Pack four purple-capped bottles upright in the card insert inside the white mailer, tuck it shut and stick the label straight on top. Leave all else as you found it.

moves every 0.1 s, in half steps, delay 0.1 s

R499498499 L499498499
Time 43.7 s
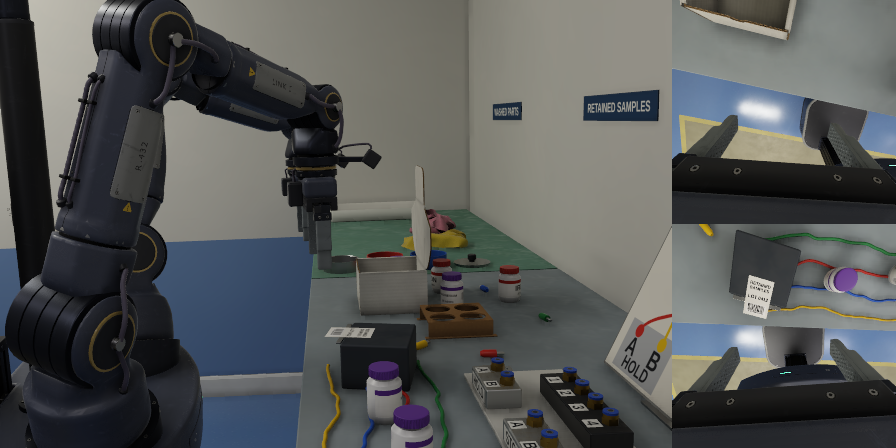C508 R492553512500600500515500401110e448473450 L482559607500600500515500401110e416476572

R497504497 L499504499
R497520497e500518500 L499518499e501518501
R498536496e500536500 L497534497e500536500
R500544497e500546500 L497542497e500546500
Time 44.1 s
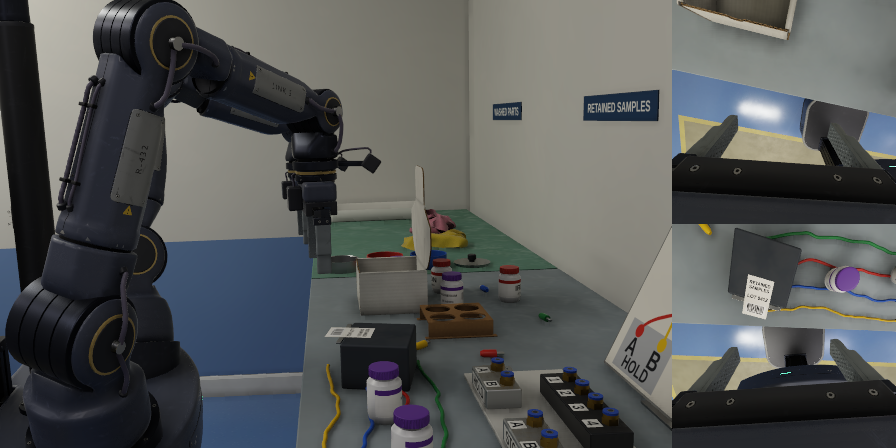C508 R492556512500600500515500401110e448474451 L482562608500600500515500401110e416478572

R499538499e500544500 L498538496e499544499
R499528499e500536500 L500528497e499536499
hold
L499498499
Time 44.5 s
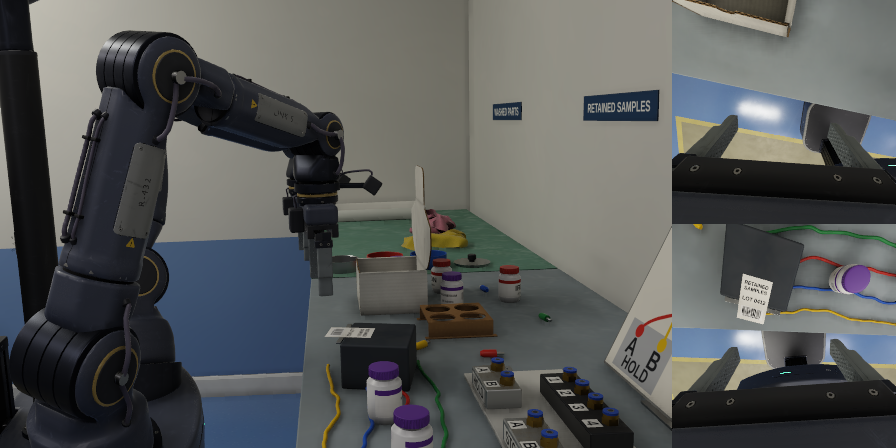C508 R493563512500600500515500401110e448483451 L482569607500600500515500401110e416487572

hold
hold
hold
B501503500
R497500497 B502509500
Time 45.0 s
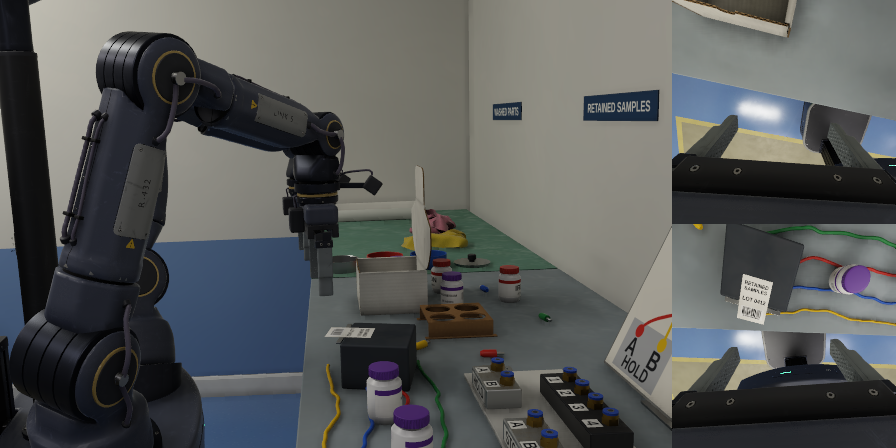C508 R493563512500600500515500401110e448484451 L482569608500600500515500401110e416487572

B503517500
B505526500
B507534501
B509541501
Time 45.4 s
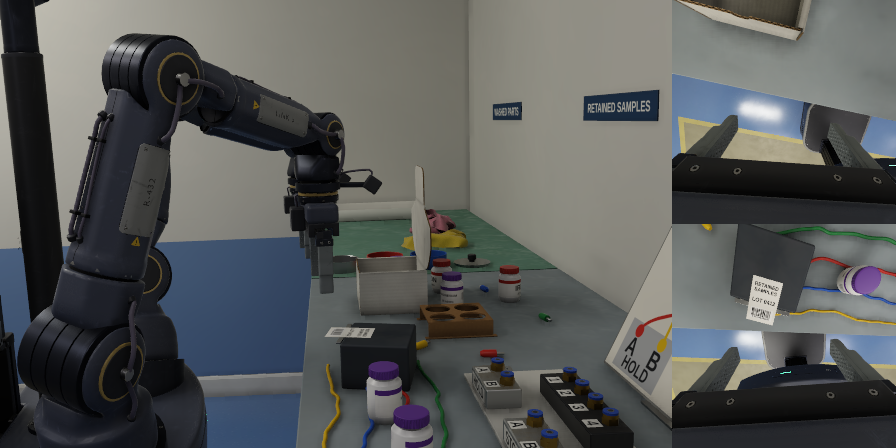C508 R493563518500600500515500401110e448484457 L482569613500600500515500401110e416487578

B510548501
B511554500
B512559500
B513564501
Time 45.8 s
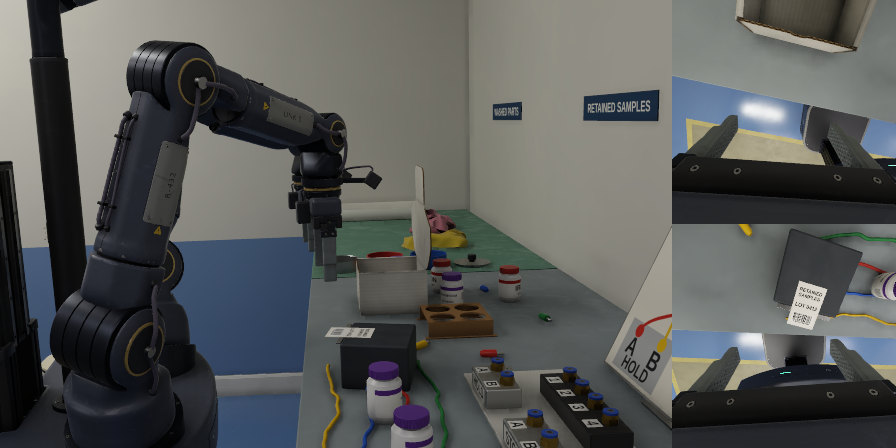C508 R494563538500600500515500401110e449484477 L483569634500600500515500401110e417487598

B514568501
B515572501
B515572501
B515573501
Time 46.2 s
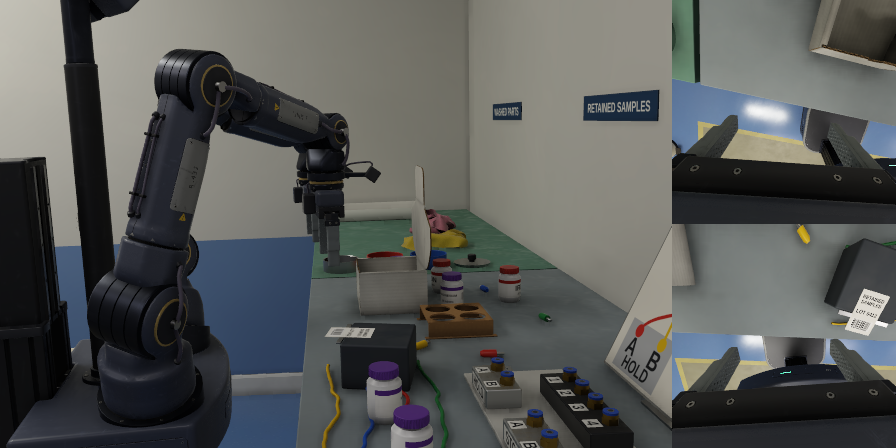C508 R495563567500600500515500401110e451484505 L484569662500600500515500401110e418487626

B514572501
B514571501
B514567501
B514565500
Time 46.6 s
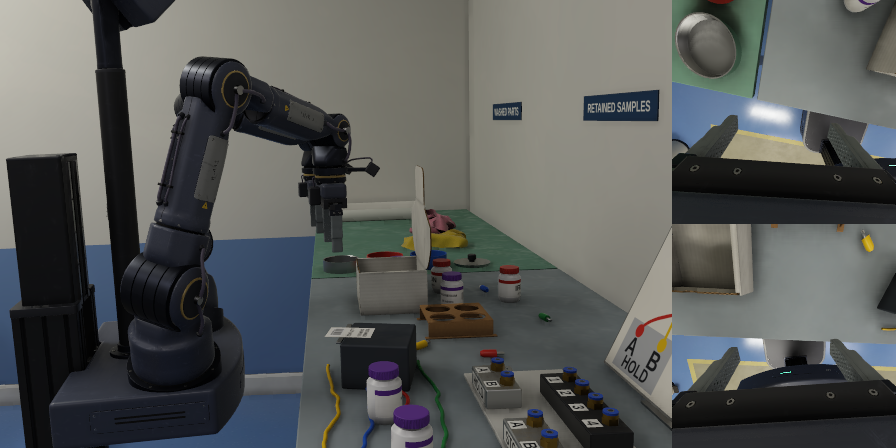C508 R496563598500600500516500401110e452484536 L485569694500600500516500401110e419487657

B513562500
B511555501
B510550501
B509543501
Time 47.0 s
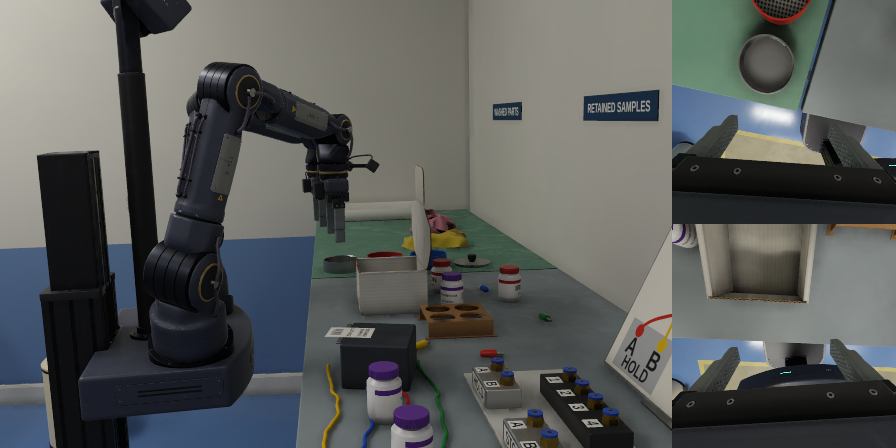C508 R498563624500600500516500401110e453484562 L486569719500600500516500401110e421487683

B507535500
B506528500
B504519500
B503511500
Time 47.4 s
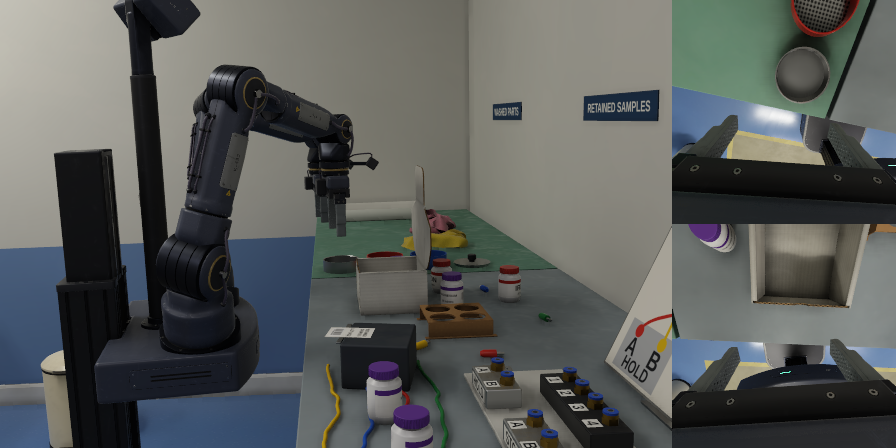C508 R498563640500600500516500401110e454484578 L487569735500600500516500401110e421487699

hold
hold
hold
hold
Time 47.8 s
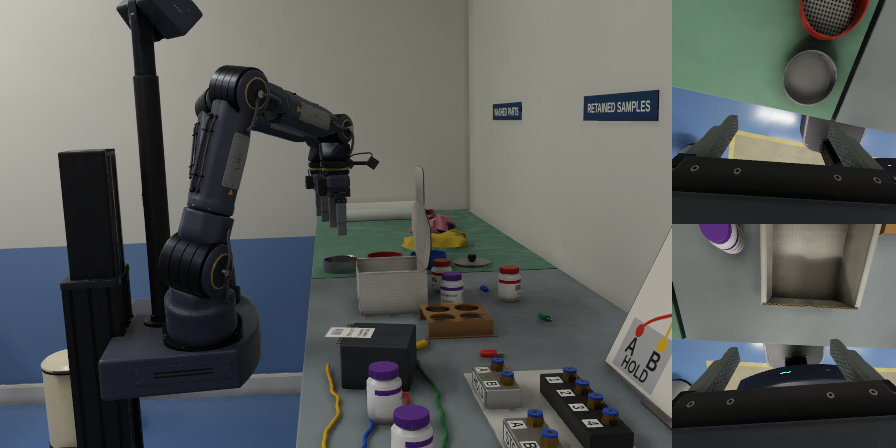C508 R499563642500600500516500401110e454484580 L487569738500600500516500401110e421487702

hold
hold
hold
E499500
E485500
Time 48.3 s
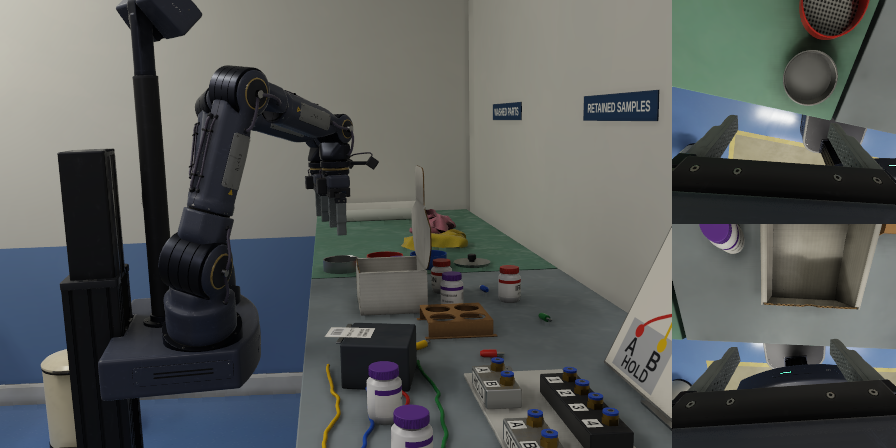C508 R499563642500600500516500401110e455484581 L487569738500600500516500401110e422487702

E457501
E421502
E389503
E370504
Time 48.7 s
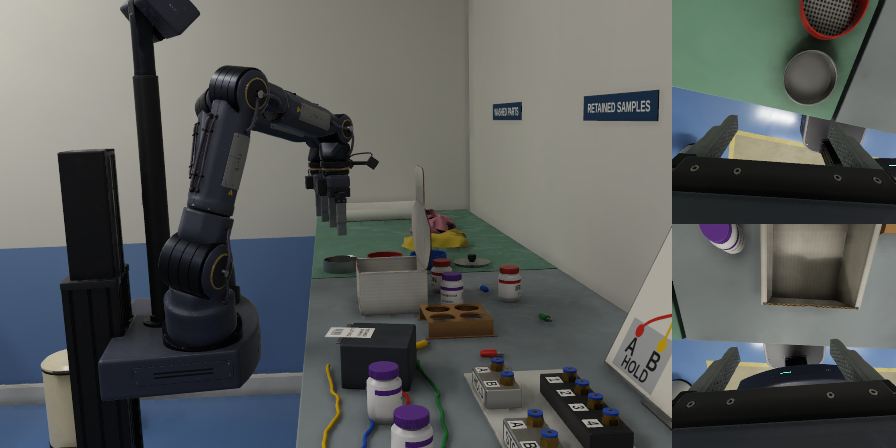C508 R499563642500600500516500401110e455484581 L487569738500600500516500401110e422487702

E365504
E376503
E405502
E442502
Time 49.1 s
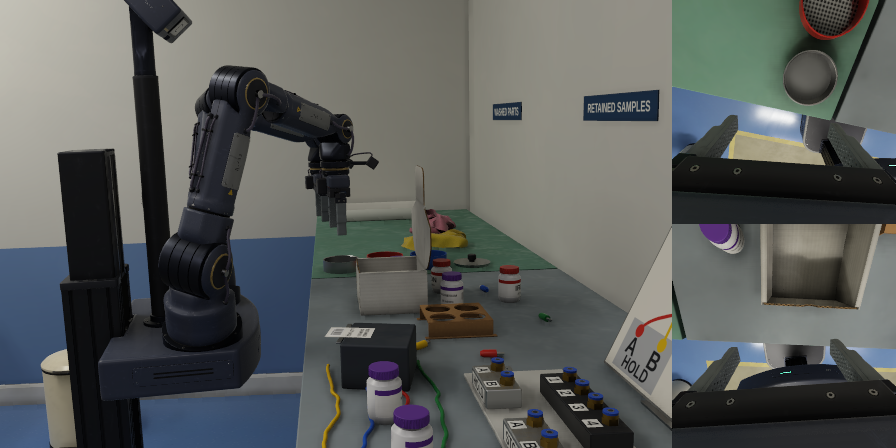C508 R499563642500600500516500401110e455484581 L487569738500600500516500401110e422487702

hold
hold
hold
hold
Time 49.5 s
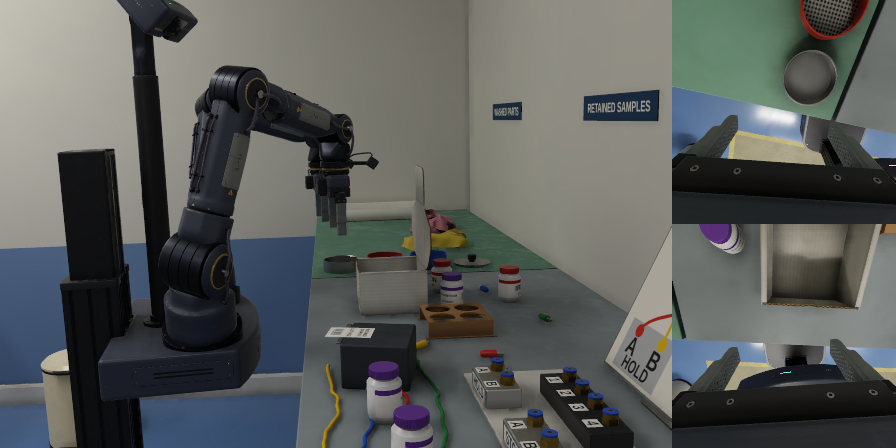C508 R499563642500600500516500401110e455484581 L487569738500600500516500401110e422487702

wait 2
R515498476500490500460
R535496452500478500460
R552494427500470500460
R560494414500464500500
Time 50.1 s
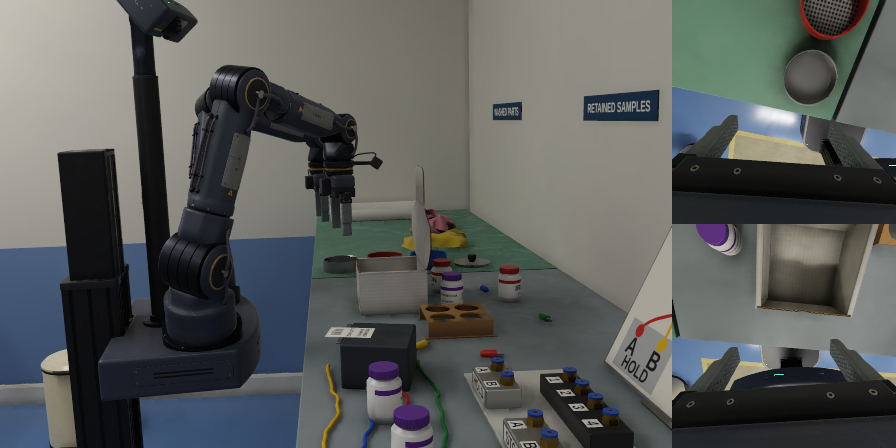C508 R502563638500600500523500403110e456484578 L487569738500600500516500401110e422487702

R564494410500462500500
R568494407500460500460
R568492409500460498460
R566494412500460498467
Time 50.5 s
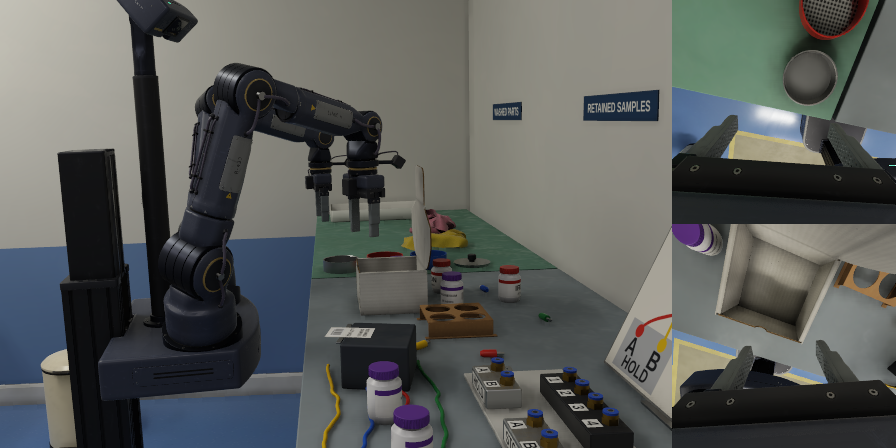C508 R515561620499600500548500412069e459484569 L487569738500600500516500401110e422487702

R564494412500460500500
R566494410500460500500
R564494412500460500500
R564496412500460498500
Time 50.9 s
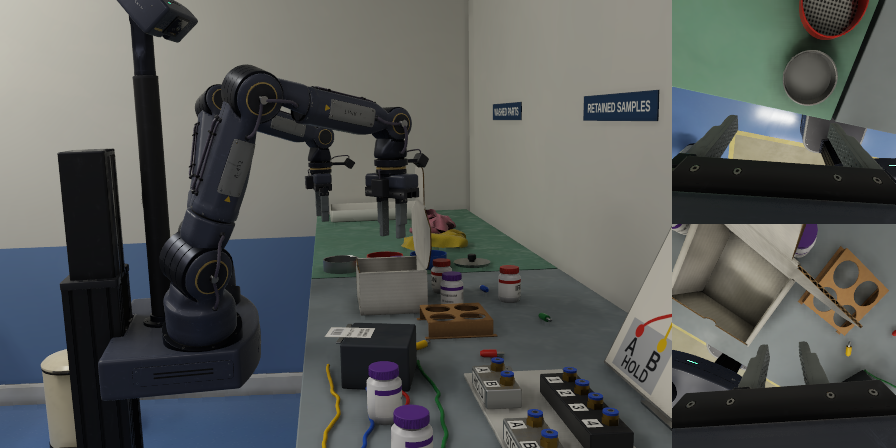C508 R529560602500600500571500429036e463486563 L487569738500600500516500401110e421487702

R564500414500460498500
R560504425500462498500
R555516435500462500500
R552528446500460500500
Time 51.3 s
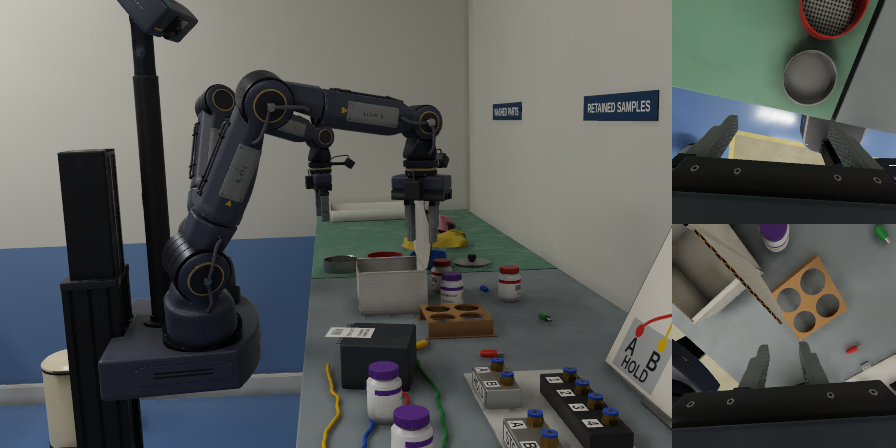C508 R543560585500600501588500452036e469489559 L487569738500600500516500401110e421487702

R542544465500460500500
R534558482500460498500
R528576497500460498500
R523586507500462498500
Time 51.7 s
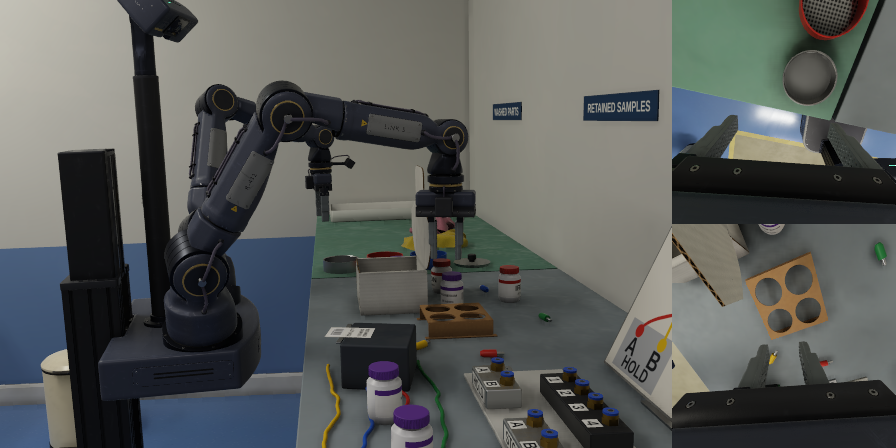C508 R552569577500600501598501479036e478494558 L487569738500600500516500401110e421487702

R517578510500472498500
R511564509500480498500
R502536504500490500500
hold
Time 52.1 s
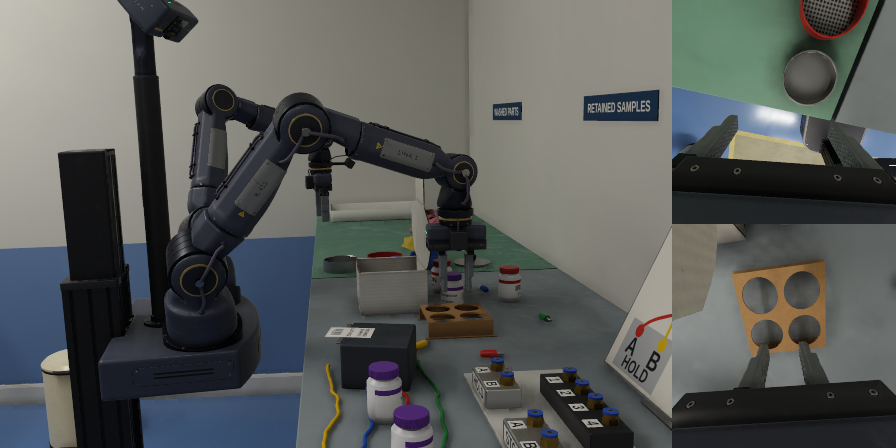C508 R557585578500600500600500500036e485500558 L487569738500600500516500401110e421487702

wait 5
R498498498
hold
R498498498
hold
hold
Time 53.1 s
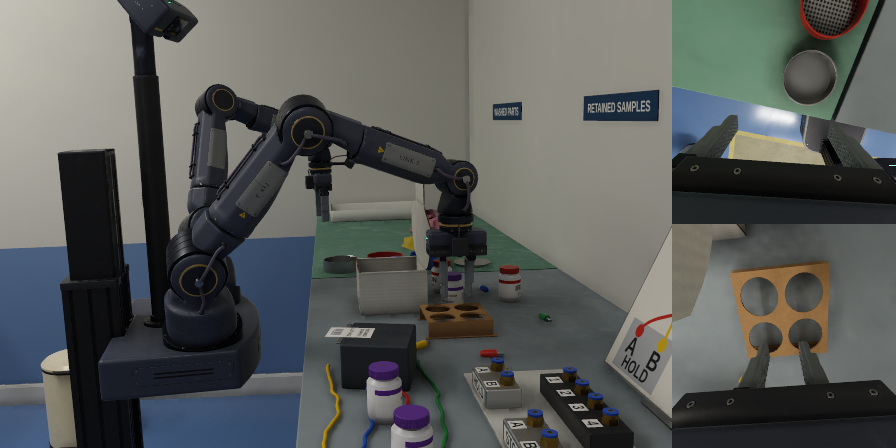C508 R556587578500600500600500501036e486500558 L487569738500600500516500401110e421487702

R500518498
R500540500
R500552500500498500500
R498550498
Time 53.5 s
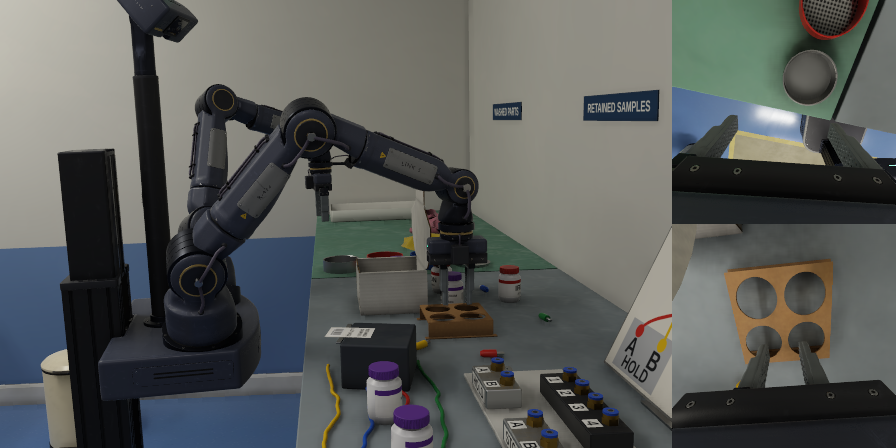C508 R557592579500600500600500502036e487501559 L487569738500600500516500401110e421487702

R498546498
R498538498
R498524500
hold
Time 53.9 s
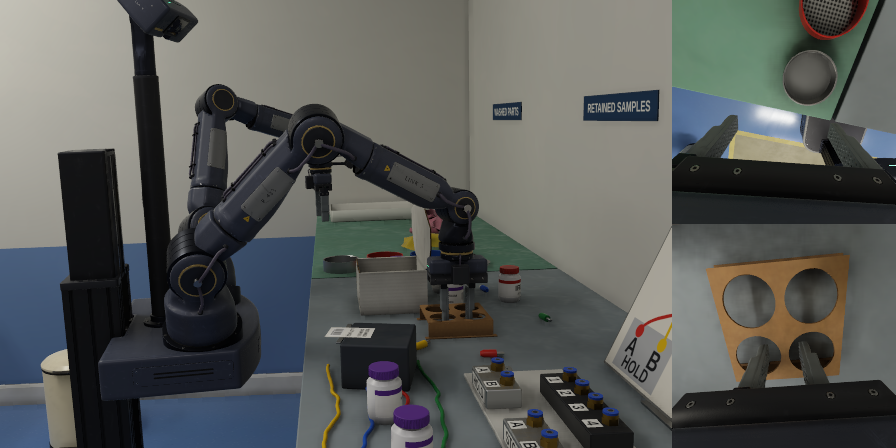C508 R557601578500600500600500502036e491504559 L487569738500600500516500401110e421487702

hold
R498498498500500500474
hold
hold
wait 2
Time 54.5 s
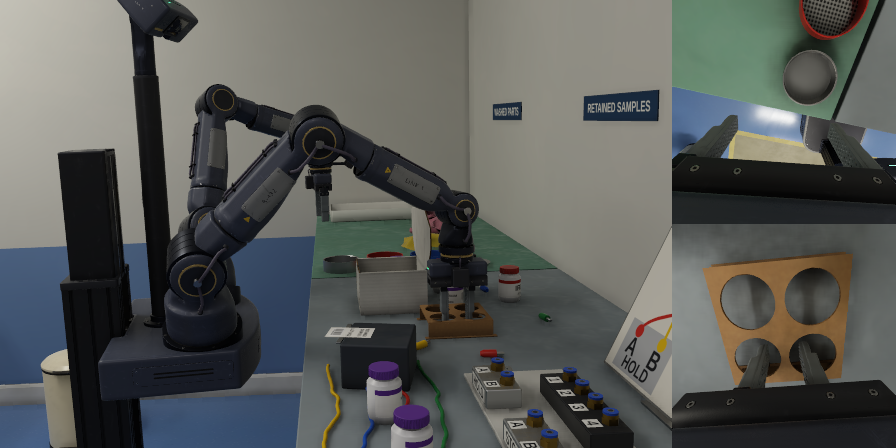C508 R557602578500600500600500502031e491505559 L487569738500600500516500401110e421487702

hold
hold
hold
R499470492e488488503 L515500476500502496460
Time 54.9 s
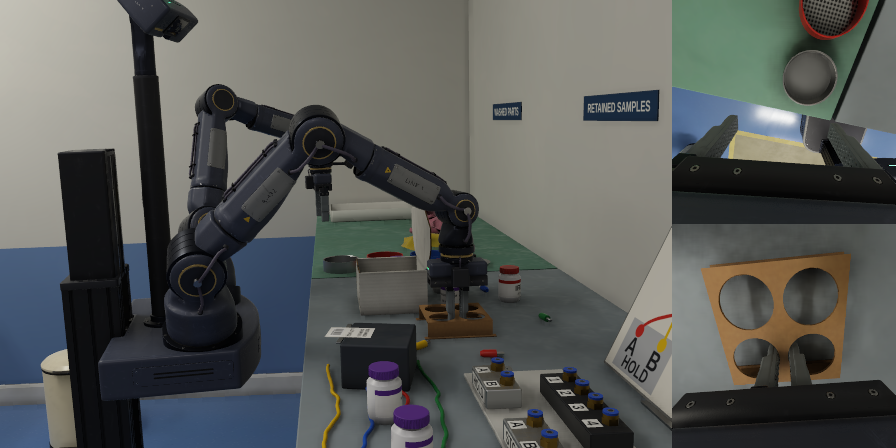C508 R557602578500600500600500502012e491505559 L487569738500600500516500401110e421487702

R497442478 L534502450501502494460
R495422454 L551502423501504490460
R486422435 L560502412501506488500
R472414435 L565504404501506488460
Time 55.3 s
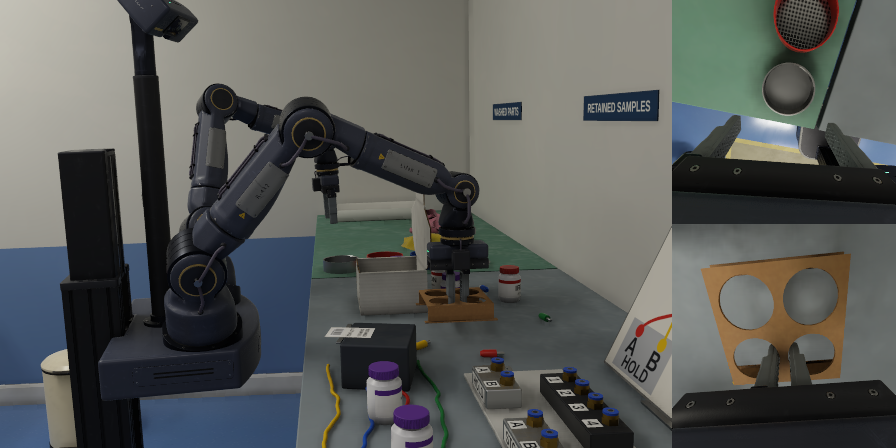C508 R556590572500600500600500502012e487501557 L495570727505600500514500401096e422486701

R456412449 L565504404503506488473
R442412467 L563504406501506488500
R431414482 L564502408500506486500
R422418491 L566504408500506486500
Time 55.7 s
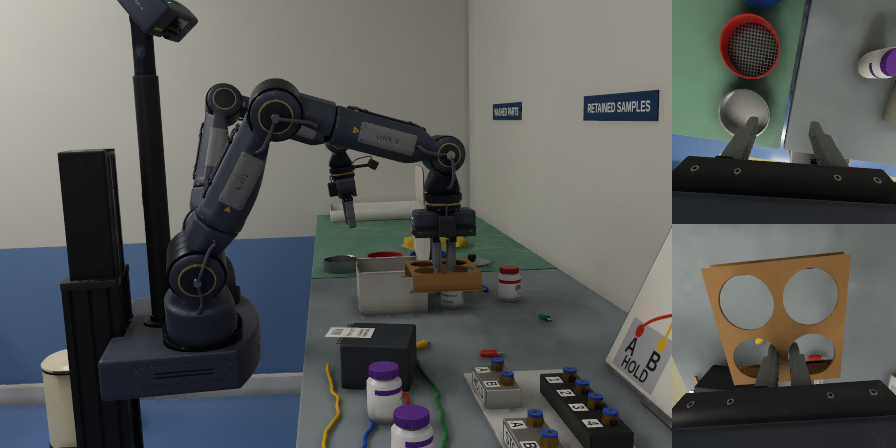C508 R547572563500600500600500502012e474493551 L509571707513599501510500400061e426487700

R415426496 L564504408501506488500
R408440507 L566502408501504488500
R408454525 L564502408500504486500
R430472559 L566502408500506486500
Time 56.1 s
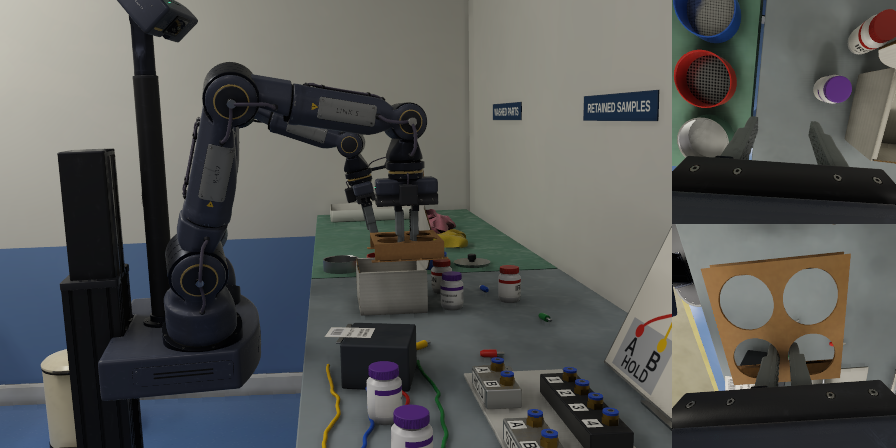C508 R529558563500600500600500502012e456486546 L523572688522598501506500400061e435488698

R458486591500500500500 L562504410501506488500
R483496609 L550512430501504490500
R491500614 L535518452501504492500
R491500614 L515514476
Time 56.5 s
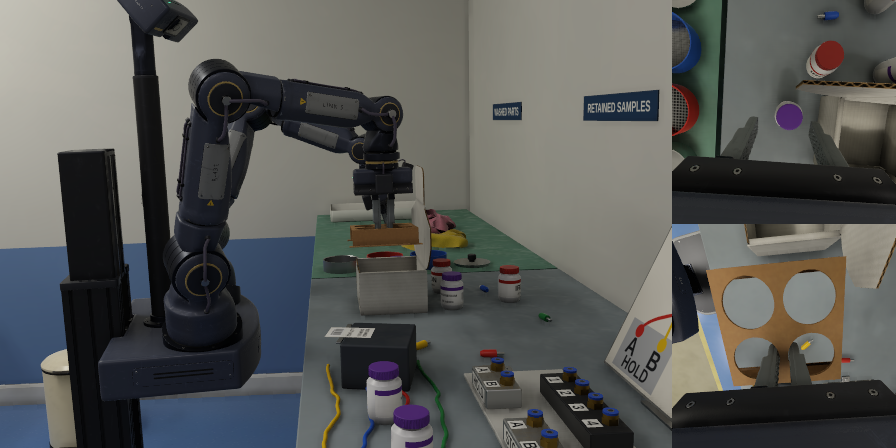C508 R522556581500600500600500502012e451484546 L535574671529596501503500400061e446490694

R491500614
R493500614
R493500614
R495500613
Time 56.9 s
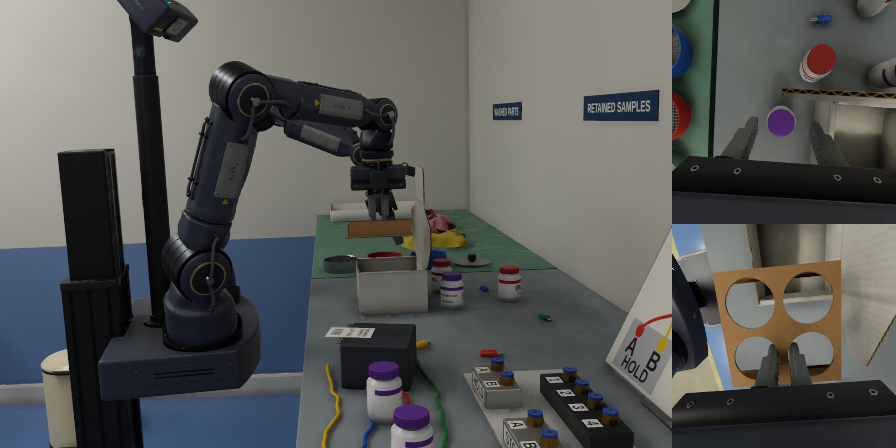C508 R520556605500600500600500502012e459485555 L536575669531595501502500400061e449490692

R500502607
R517506577
R531508543
R526504513
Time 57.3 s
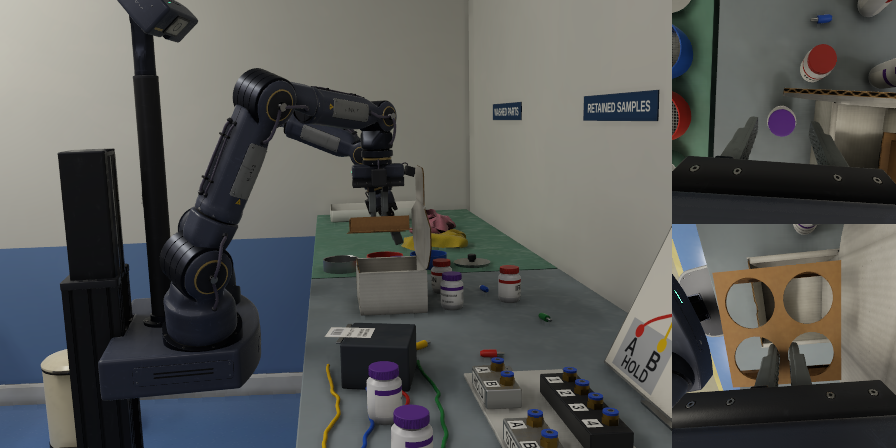C508 R523557624500600500600500502012e468488567 L536575669531595501502500400061e449490692

hold
R500498498
hold
hold
hold
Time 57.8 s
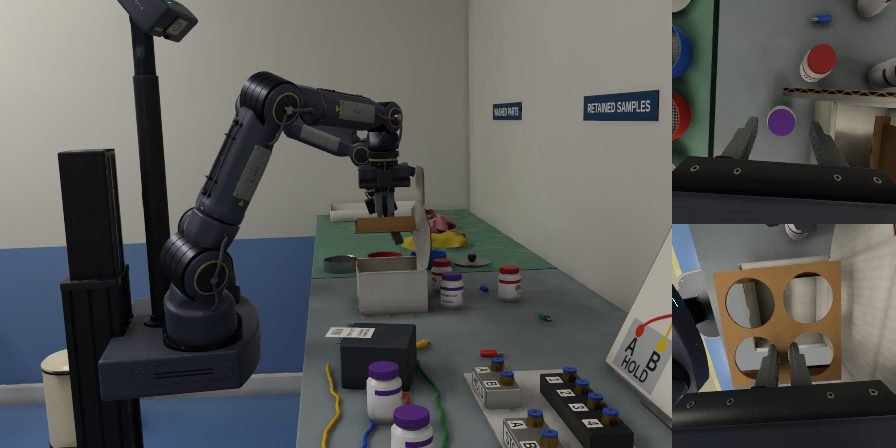C508 R525557625500600500600500502012e470489569 L536575669531595501502500400061e449490692

hold
L498496498
hold
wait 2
R500516500508500501500
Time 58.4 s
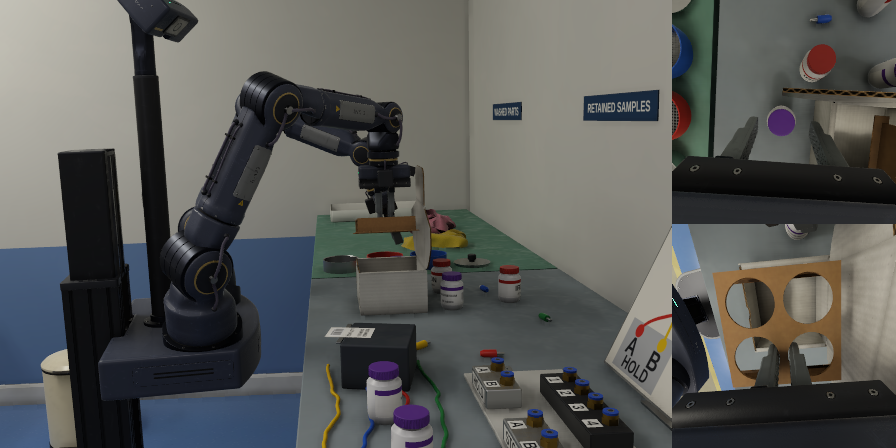C508 R525557625500600500600500502012e470489569 L536575669531595501502500400061e449490692

R500532502518502500500
R502548500526502501500
R502554502528500501500
R506556499520500500500
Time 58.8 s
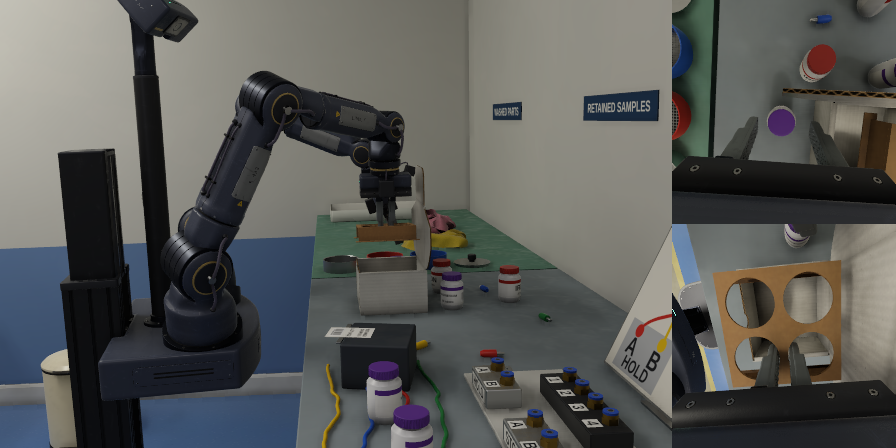C508 R526562625500600508600500502012e470489566 L536575669531595501502500400061e449490692

R504546502 L498500500
R502528502502500500500
R500510500
hold
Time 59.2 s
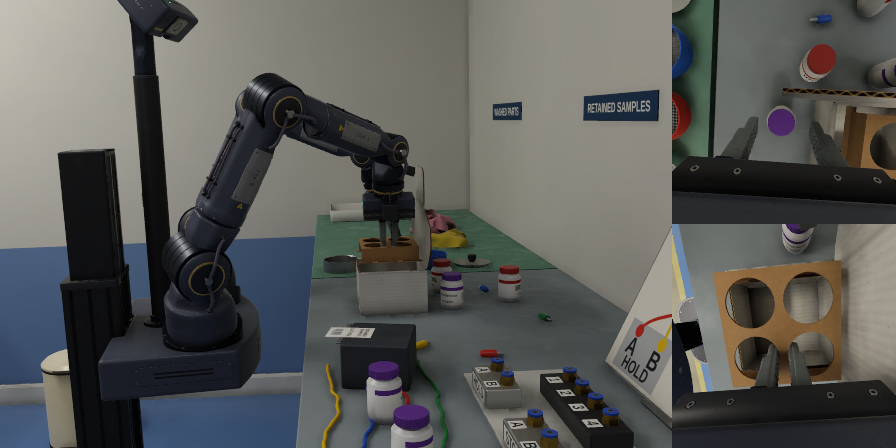C508 R527573626500598520600500502012e473490563 L536575669531595501502500400061e449490692

hold
R500506500
R502516500
R502530500
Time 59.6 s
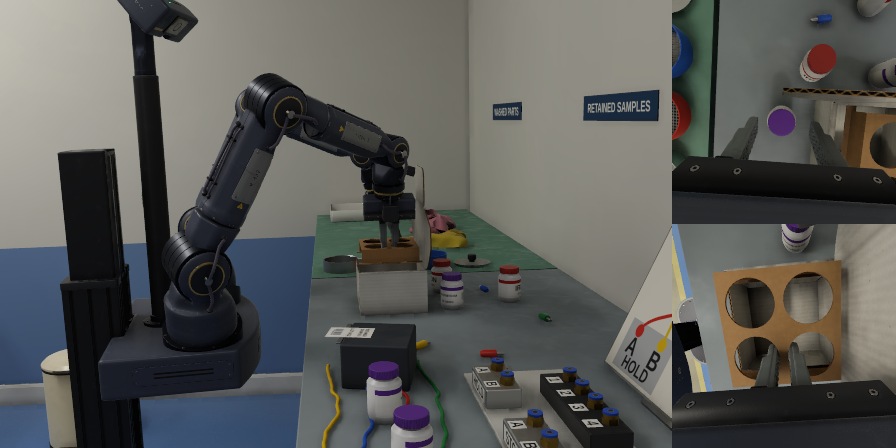C508 R527574626500598520600500502012e473490563 L536575669531595501502500400061e449490692

R500538498 L498500500
R498552498 L496516500
R498566498 L496532502
R498576500 L498544502
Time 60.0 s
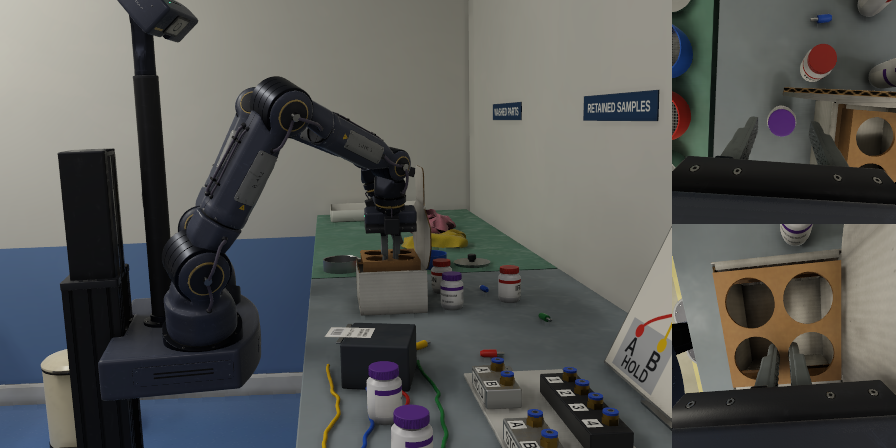C508 R528582626500598520600500502012e476492565 L536576669531595501502500400061e449490693

R498580500e531520521 L498546502
R498564498e524518519 L498542500
R498546498 L496536498
R498520500 L498520500
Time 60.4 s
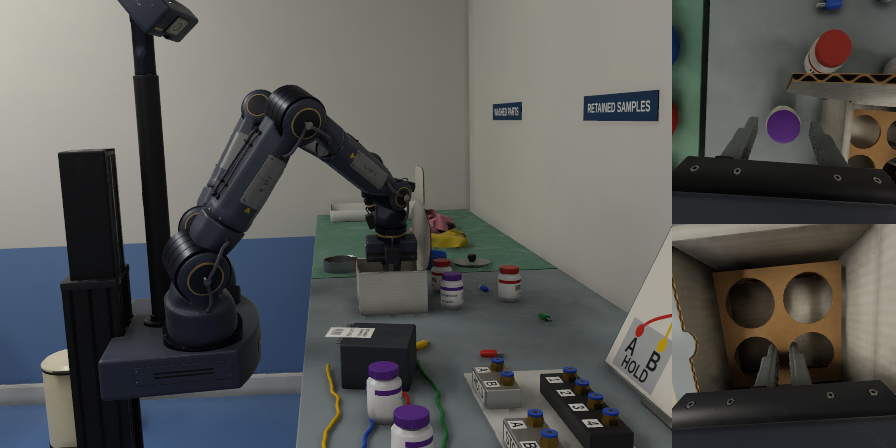C508 R528598626499598520600500502012e482496568 L536586670531595501502500400061e453492692

R498506500
L498498500
R498498498500500500518 L498498498500500500476
hold
hold
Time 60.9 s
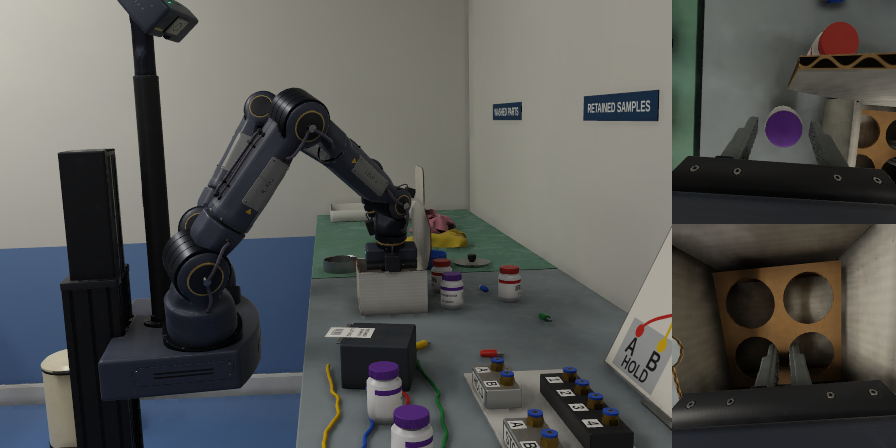C508 R528600626500598520600500502012e483497569 L536588670531595501502500400061e454493692

hold
hold
hold
hold
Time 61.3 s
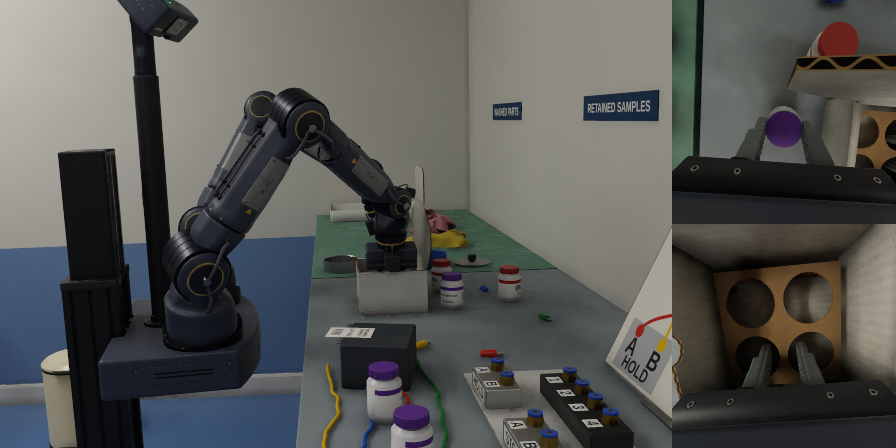C508 R527600626500598520600500502030e483497569 L536589670531595501502500400041e454493692

hold
R500472500 L498472500500500500496
R500440500 L498444500
R498410500 L498414498
R496402496500500500533 L498404496
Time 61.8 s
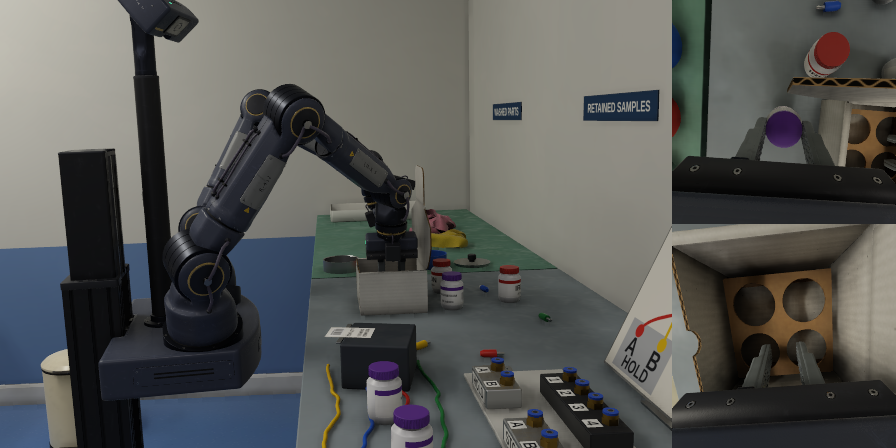C508 R528593626500598520600500502030e480495567 L536581670531595501502500400041e451492692

R497402476502498500500 L498398486
R496416452 L498406470
R497446422502498502500 L499432440
R495470402502496502500 L498462412
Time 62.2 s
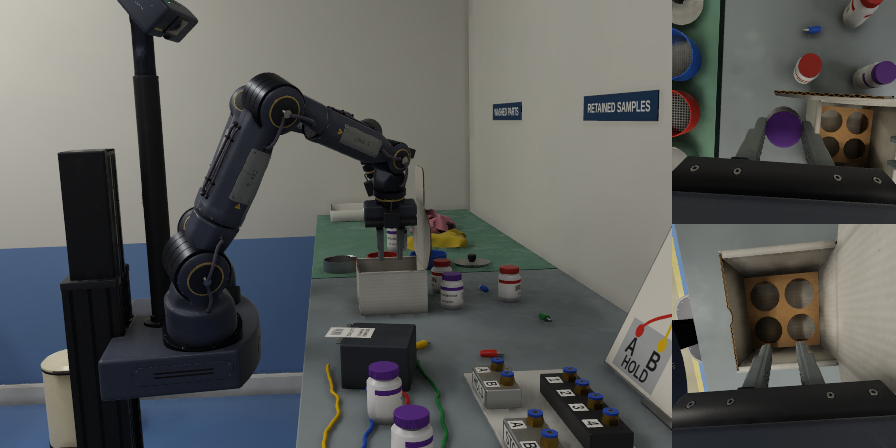C508 R527576621500598521600500502030e472490561 L535564667531595500501500400041e445489692

R495486392502494502500 L498488400
R500488393502494502500 L499500402
R512488398504492502500 L498506418
R531488404506488501500 L497510438
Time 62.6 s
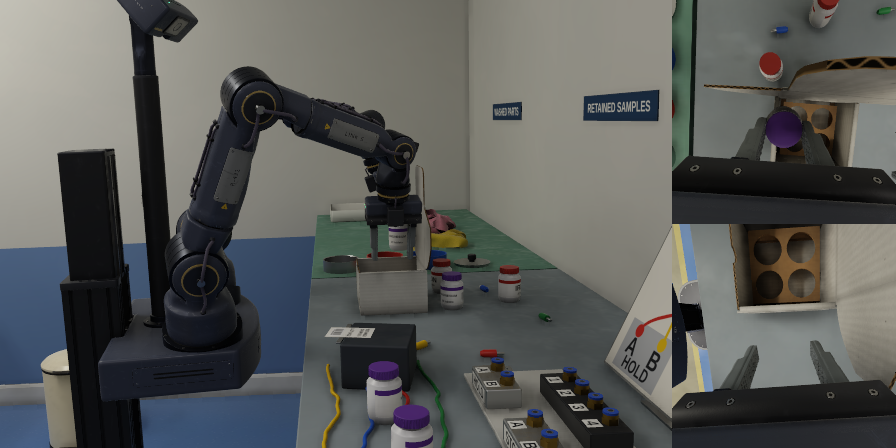C508 R527571600498597522600501506063e464488550 L535559648530595501502500400041e450489684

R560492431508482503500 L498506466
R586496462511478505500
R598502499511476505500
R597504523510476503500
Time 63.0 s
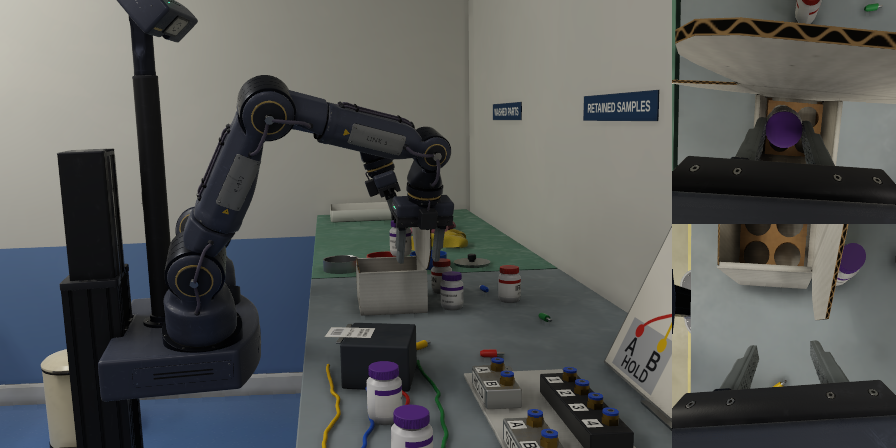C508 R541570585492595529598503520063e471492546 L535561640531595501502500400041e452489680

R588506546512474503500
R578504567514472502500
R553504588515472504500
R528502603515472504500
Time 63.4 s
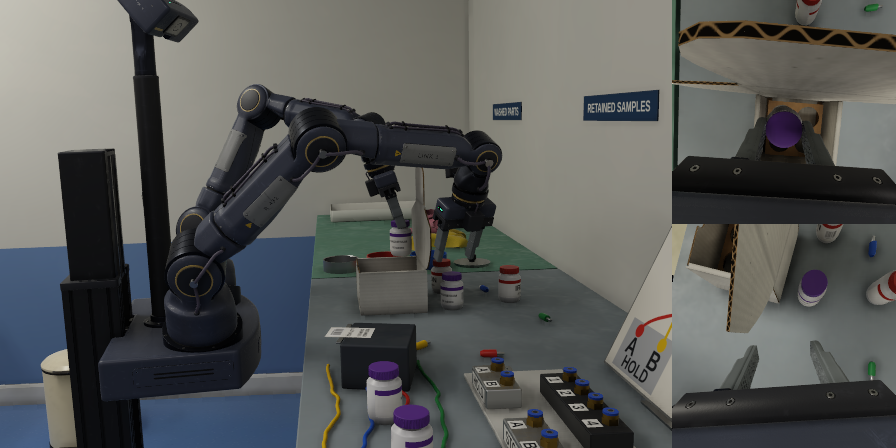C508 R559571595483592535592503539063e491507553 L535561640531595501502500400041e452489681

R507502608514472502500
R496502607514474502500
R492510586510482503500
R493518559508488501500
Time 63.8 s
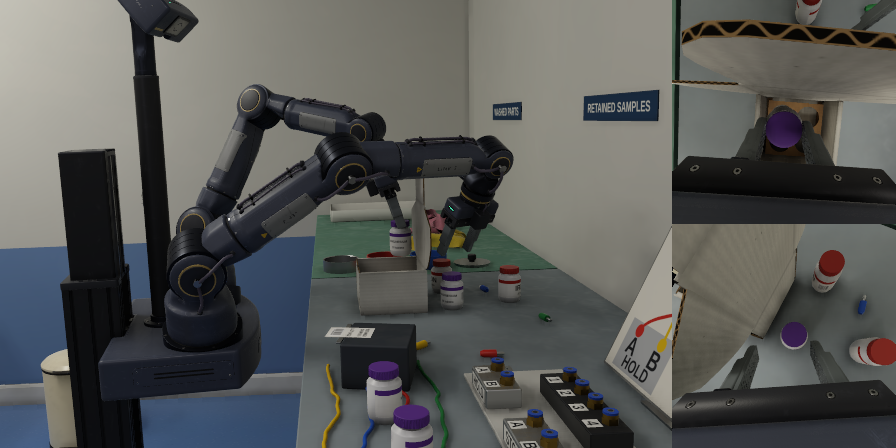C508 R561572617473588540583501556063e502518565 L535561640531595501502500400041e452489681

R495512527504494500500
hold
hold
hold
